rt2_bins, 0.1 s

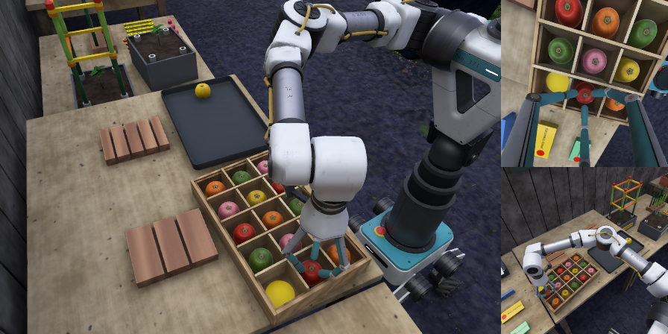R 613 98 66, 0 0 -100, -96 29 0, 31, tips 0 -22 199, 19 11 199, -19 11 199. Base. Camera 927 349 736, -38 -59 -71, -84 54 1

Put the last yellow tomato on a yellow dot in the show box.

0 128 127 131 128 128 128 205 128 126 128 130 129 128 126 129 128 128 128 128
